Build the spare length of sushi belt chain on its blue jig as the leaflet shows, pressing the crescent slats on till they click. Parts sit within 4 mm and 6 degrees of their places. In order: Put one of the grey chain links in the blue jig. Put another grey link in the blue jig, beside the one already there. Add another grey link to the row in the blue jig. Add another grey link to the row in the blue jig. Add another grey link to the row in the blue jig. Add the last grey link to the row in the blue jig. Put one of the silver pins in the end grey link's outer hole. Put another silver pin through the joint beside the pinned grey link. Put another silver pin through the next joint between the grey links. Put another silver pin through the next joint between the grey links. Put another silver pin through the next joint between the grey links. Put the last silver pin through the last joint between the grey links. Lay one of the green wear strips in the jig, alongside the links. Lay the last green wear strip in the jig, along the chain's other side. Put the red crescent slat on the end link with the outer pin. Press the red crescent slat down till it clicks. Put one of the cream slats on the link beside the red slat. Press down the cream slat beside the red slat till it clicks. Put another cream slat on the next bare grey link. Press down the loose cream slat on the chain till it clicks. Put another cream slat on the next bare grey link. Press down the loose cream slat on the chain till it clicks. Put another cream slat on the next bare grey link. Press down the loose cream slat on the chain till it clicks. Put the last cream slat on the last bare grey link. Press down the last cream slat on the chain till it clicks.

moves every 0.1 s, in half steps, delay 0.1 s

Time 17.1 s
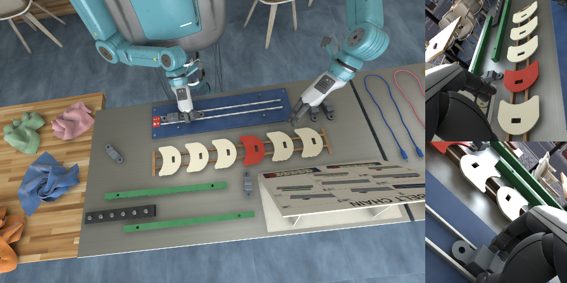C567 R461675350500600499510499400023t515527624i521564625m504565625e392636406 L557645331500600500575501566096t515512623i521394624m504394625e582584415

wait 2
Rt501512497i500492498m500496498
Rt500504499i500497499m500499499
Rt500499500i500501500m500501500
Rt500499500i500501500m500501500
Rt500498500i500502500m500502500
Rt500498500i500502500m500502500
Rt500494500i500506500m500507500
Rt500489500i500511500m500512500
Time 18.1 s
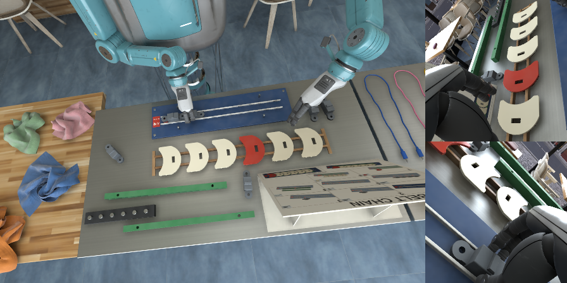C567 R461675350500600500510500400029t515524624i522568625m504568625e392636406 L557645331500600500575501566096t515512623i521394624m504394625e582584415

Rt500486500i500515500m500515500
hold
Ri499507500
hold
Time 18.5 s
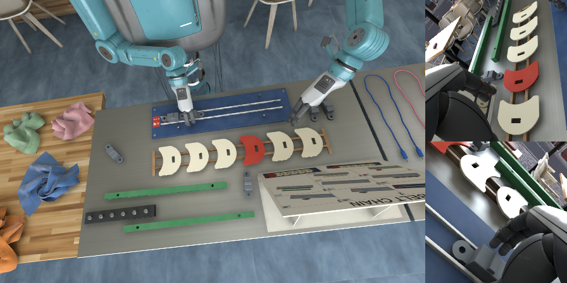C567 R461675350500600500510500400056t515511624i522582625m504582625e392636406 L557645331500600500575501566096t515512623i521394624m504394625e582584415

hold
hold
R500498500
R500480500
R496462498500502500500e501498488
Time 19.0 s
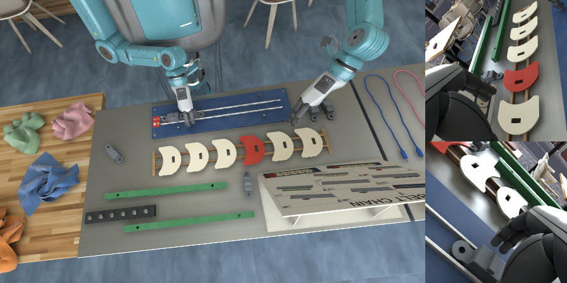C567 R461674350500600500510500400060t515509624i521584625m504584625e392636406 L557645331500600500575501566096t515512623i521394624m504394625e582584415

R479450490500508500500
R456452480500514500500
R425468465500524500500
R402486455502532500500
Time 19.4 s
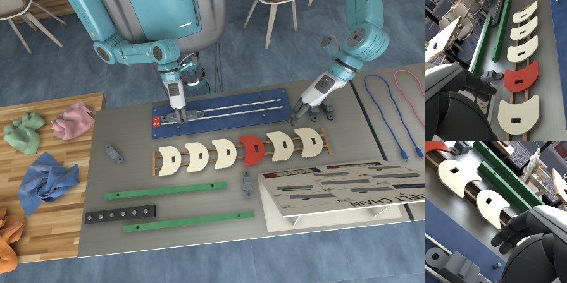C567 R452665346500600499499499400060t515509624i521584625m504584625e389636404 L557645331500600499575501566096t515512623i521394624m504394625e582584415

R392496450502534500500e452496495
R390500449500536500500e452494493
R390500447498536502500e456492496
R390500449500536502500e462492496
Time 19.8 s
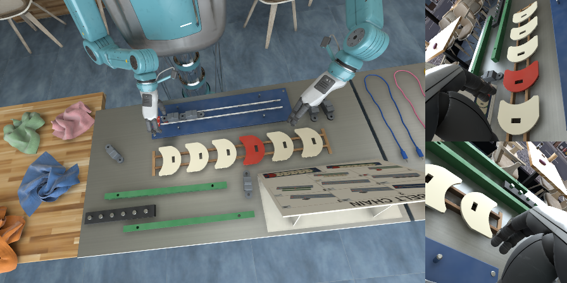C567 R429664335501600500474500403060t515509624i521584625m504584625e379635403 L557645331500600500575501566096t515512623i521394624m504394625e582584415

R388500447500536502500e465490493
R388502447500536502500e467490489
R388500447500536500500e471490487
R390500449500536500500e473488483
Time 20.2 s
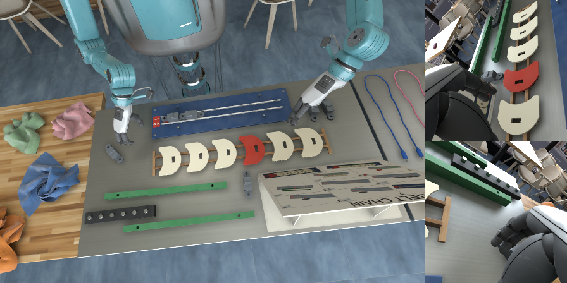C567 R406664324501600500450501414060t515509624i521584625m504584625e372633401 L557645331500600500575501566096t515512623i521394624m504394625e582584415

R394504450500534502500
R402512455498532502500
R427526467498524500500
R456536480500514500500
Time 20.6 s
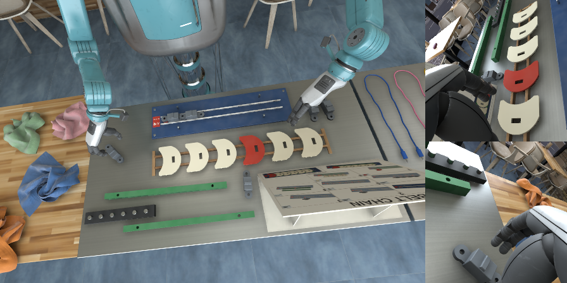C567 R386667315501600500432501427060t515509624i521584625m504584625e369631398 L557645331500600500575501566096t515512623i521394624m504394625e582584415

R481526492500506502500
hold
R502502500
hold
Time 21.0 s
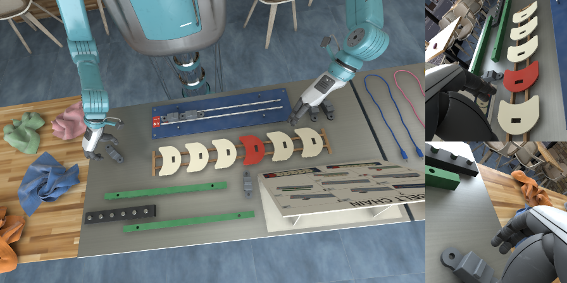C567 R383671314500600500430500429060t515509624i521584625m504584625e369631398 L557645331500600500575501566096t515512623i521394624m504394625e582584415

hold
R502516498t500507500i500494500m500495500
R502530498t500513500i500489500m500489500
R502534500t500513500i500488500m500488500
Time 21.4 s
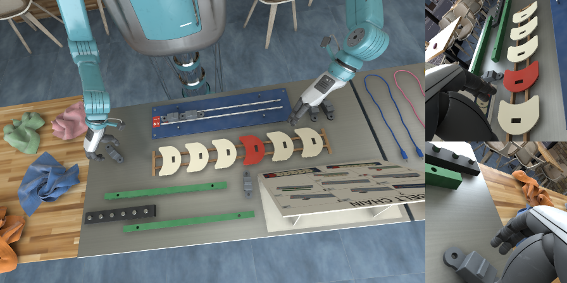C567 R384674314500600500430500429049t515515624i521579625m504579625e370631398 L557645331500600500575501566096t515512623i521394624m504394625e582584415

R500526500t500511500i500488500m500488500
R500516500t500509500i500490500m500490500
Rt500507500i500495500m500495500
Rt500502500i500496500m500497500
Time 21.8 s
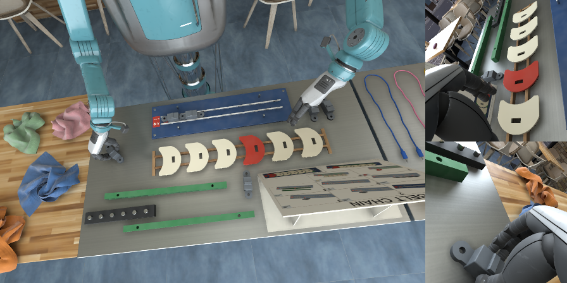C567 R384677314500600500430500429025t515526625i521567626m504567625e370631399 L557645331500600500575501566096t515512623i521394624m504394625e582584415

Rt501505498i500495498m501498499
Rt502519494i500485495m501493497
R500496500t504531488i499479492m501489496
R502474500t503529489i499481493m500490496
R510450503500498500500
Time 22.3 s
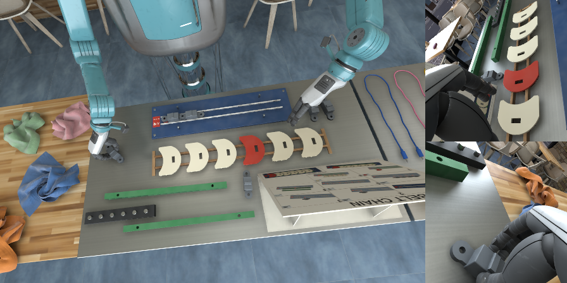C567 R384677314500600500430500429022t515528624i521564625m505565625e370631399 L557645331500600500575501566096t515512623i521394624m504394625e582584415

R533436513502490500500t503527490i500482494m500491497e495496491
R562438524504484500500t503525491i500483494e505500490
R589460535504478500500t502522493i500485495m500492497e522506496
R611484541504472498500t502518495i499487496m500493498e536510501
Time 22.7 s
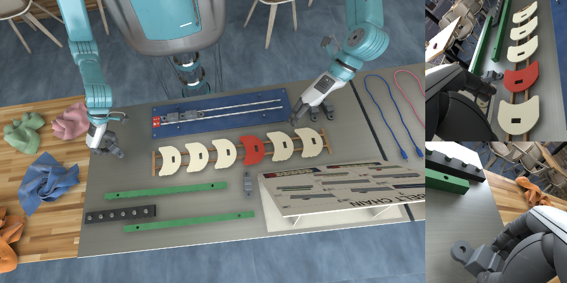C567 R390666316500600501434501425022t515528624i521564625m504565625e370631397 L557645331500600500575501566096t515512623i521394624m504394625e582584415

R618496545506470499500t501515496i499489497m500494498e542512504
R620500546506470499500t501514496i499490497m500495498e546510500
R620500546506470499500t501513497i500491498
R620500546506468499500t501512497i500492498m500496499
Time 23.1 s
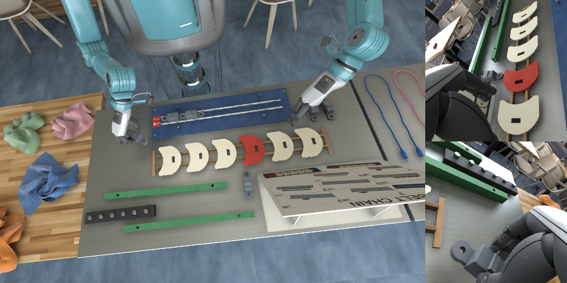C567 R418664327500600505454504411023t515527624i521564625m504565625e381634398 L557645331500600500575501566096t515512623i521394624m504394625e582584415

R620500546506468499500t501515496i500490497m501495498
R620500546504470498500
R618500545504470496500e559500496
R618500545506470497500e559496494
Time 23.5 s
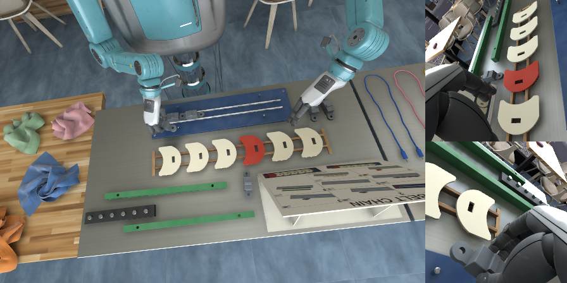C567 R443663337499600508475507403023t515527624i521564625m504565625e394634398 L557645331500600500575500566096t515512623i521394624m504394625e582584415

R620498546506470497500t502517495e558490485
R620500546505470494500e548482464
R614508543505470494500e539476449
R601520538506474497500i500489497e535472447
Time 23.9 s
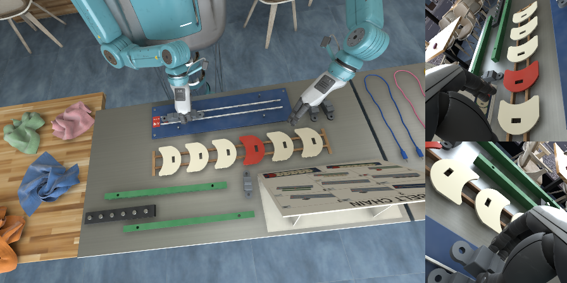C567 R468664346499599511497511401023t515527624i521564625m505565625e404631391 L557645331500600500575501566096t515512623i521394624m504394625e582584415

R572536527504482496500t502518495m500494498e522474456
R539546516502490496500e507482469
R514534505502496498500e498492484
hold
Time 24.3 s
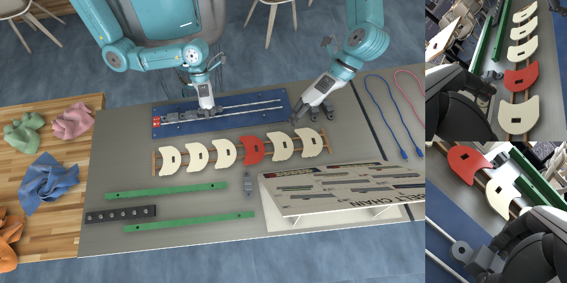C567 R481671352498599513509513401022t515527624i522564625m504565625e408627384 L557645331500600500575501566096t515512623i521394624m504394625e582584415

Rt502516495
hold
hold
R496504502500502500500
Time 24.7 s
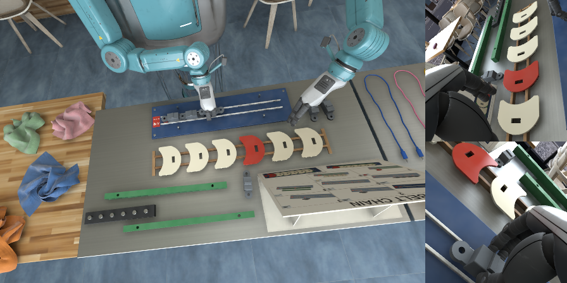C567 R482672352499599514509514401022t515527624i522564625m504565625e408627384 L557645331500600500575501566096t515512623i521394624m504394625e582584415

R492508501e489498493
R492510501498502500500e487494487
R494508497e491494485
R498506496e495494485
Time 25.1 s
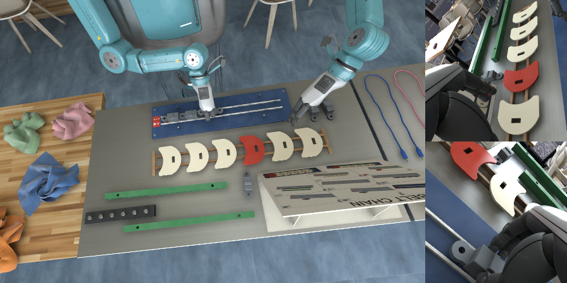C567 R480673352499599513508513401022t516527624i522564625m504565625e406627383 L557645331500600500575501566096t515512623i521394624m504394625e582584415

R499502494e495492485
R498504500496500500500e493494489
R498506504488500499500e490498495
R499506508482500496500
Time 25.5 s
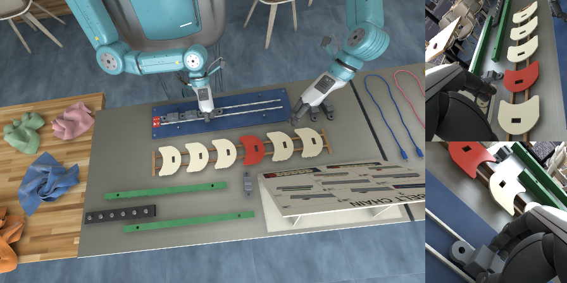C567 R480674351499599511508511401022t515527624i522564625m504565625e405625380 L557645331500600500575501566096t515512623i521394624m504394625e582584415

R499506508480500496500
R499506506486500499500
hold
hold
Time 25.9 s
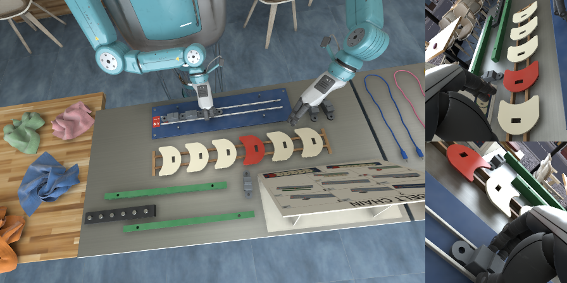C567 R480675352501600500508500400022t516527624i522564625m504565625e403626382 L557645331500600500575501566096t515512623i521394624m504394625e582584415

Rt501513497i499492498m500496499 L486510483500492500500t500498501i500502501m500503500
Rt500504499i500497499m500499499 L467522463500482500500t500492501i500508501m500508500
Rt500499500i500501500m500501500 L449532443500472500500t500489501i500511501m500512500
Rt500499500i500501500m500501500 L438538430500466498500t500493500i500506500m500505500
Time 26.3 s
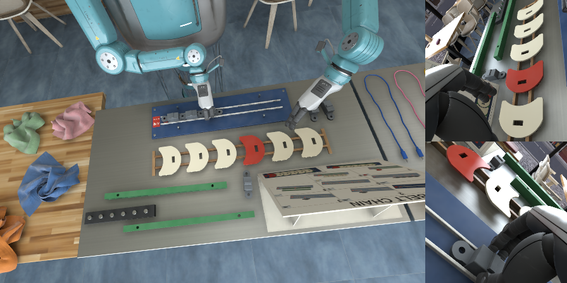C567 R480675352501600499508499400024t515526624i522565625m504565625e404626382 L553648326500600500569500572092t515507624i521401626m504399625e579588410

Rt500498500i500502500m500502500 L431544423500462498500t500496500i500503500m500505500
R500498500t500498500i500502500m500503500 L427544419500462500500t500492501i500505501m500503500
R500480500t500494500i500507500m500506500 L429544419498462500500t500499500i500502500m500502500e442538432
R496458498t500489500i500512500m500511500 L433542423498462500500
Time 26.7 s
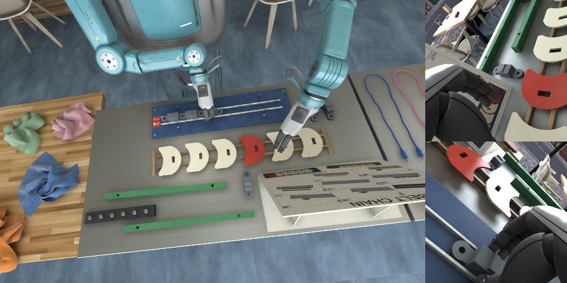C567 R480675352501600499508499400029t515524624i522567626m504568625e404626381 L539658310500600501547499588076t515498625i521407626m504406625e569597396

R477444490500494500500t500488500i500514500m500513500 L444534438498468498500
R452440479502484502500t500492500e443484462 L458524456498478498500i500499500
R421450466502474502500e406476457 L478512476498488500500
R400464454500468500500e373468462
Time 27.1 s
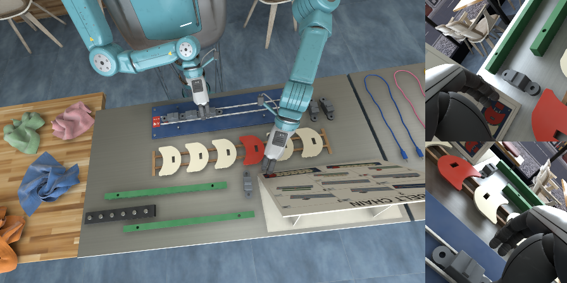C567 R475665350501600500513500401053t515512624i522581626m504581625e398624377 L529664299500600501530499595079t515500624i521407626m504406625e560601388

R388472449500464500500
R384474449500462500500
R384474449502462500500 L500500500
R384474449502462500500
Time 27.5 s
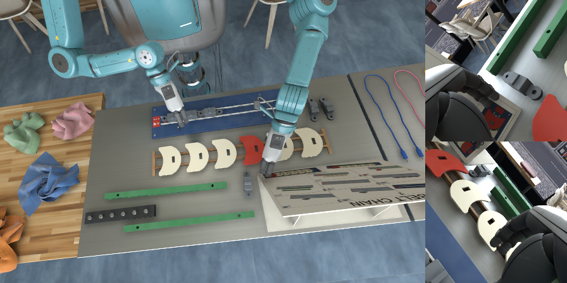C567 R449658339500600500541499409056t515511624i522582626m504582625e362613372 L528664298500600500528500596079t515500624i521406626m504406625e559602388

R384474449500462500500e378412511
R384476451500462500500
R384476451502462500500
R384474449502462500500
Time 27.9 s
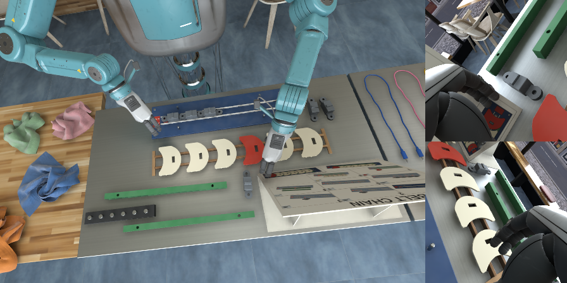C567 R425652329500600500565500424056t515511624i522582626m504582625e340594375 L528664298500600500528500596079t515500624i521406626m504406625e559602388

R384474449500462500500
R388476451500464500500
R409480459500470498500
R435484470500478498500
